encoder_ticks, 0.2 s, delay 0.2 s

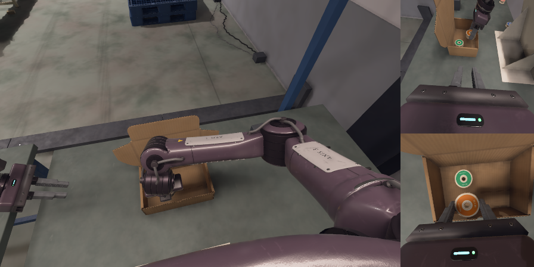R joints 58 9 -91 89 -79 -47 166, 402 42 99, 28 -1 -96, 1 -100 1, 57. L joints 61 80 -82 90 -60 44 13, 416 323 218, 0 -77 -64, -100 0 0, 21. Torso joints 841. Base. Head -13 53. Camera 127 -12 764, 58 -14 -80, -22 -97 0
2709,2149,1014,3065,1150,1510,3933,57,2743,2958,1117,3072,1368,2552,2192,21,841,0,0,2048,1901,2651

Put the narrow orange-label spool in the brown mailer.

2666,2126,937,2945,1348,1513,3784,51,2743,2958,1117,3072,1368,2552,2192,21,841,0,0,2048,1901,2651
